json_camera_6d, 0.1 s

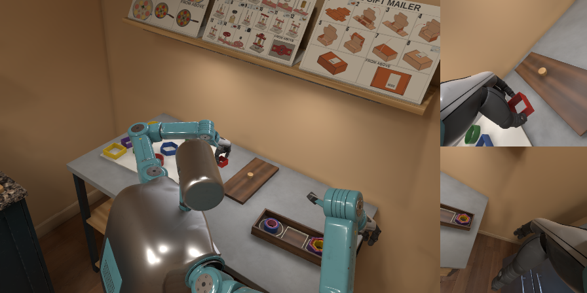R 335 254 944, -6 83 56, 89 -21 41, 96, tips 15 -12 123, 21 106 124, 4 106 125. L 9 59 1692, -7 82 56, -66 39 -64, 25, tips 15 -19 124, 16 -72 125, 7 -45 63. Base. Camera 1110, 6 -83 -56
{"right": {"position": [0.335, 0.254, 0.944], "rotation": [-0.453, -0.523, 0.722, 0.889, -0.210, 0.406], "gripper": 0.096, "thumb": [0.015, -0.012, 0.123], "index": [0.021, 0.106, 0.124], "middle": [0.004, 0.106, 0.125]}, "left": {"position": [0.009, 0.059, 1.692], "rotation": [0.748, 0.414, -0.519, -0.660, 0.386, -0.644], "gripper": 0.025, "thumb": [0.015, -0.019, 0.124], "index": [0.016, -0.072, 0.125], "middle": [0.007, -0.045, 0.063]}, "base": [0.000, 0.000, 0.000]}

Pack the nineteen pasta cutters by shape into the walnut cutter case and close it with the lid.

{"right": {"position": [0.335, 0.254, 0.944], "rotation": [-0.453, -0.523, 0.722, 0.889, -0.210, 0.406], "gripper": 0.096, "thumb": [0.015, -0.012, 0.123], "index": [0.021, 0.106, 0.124], "middle": [0.004, 0.106, 0.125]}, "left": {"position": [0.046, 0.081, 1.663], "rotation": [0.622, 0.475, -0.622, -0.780, 0.309, -0.544], "gripper": 0.009, "thumb": [0.016, -0.029, 0.122], "index": [0.017, -0.063, 0.124], "middle": [0.007, -0.045, 0.063]}, "base": [0.000, 0.000, 0.000]}
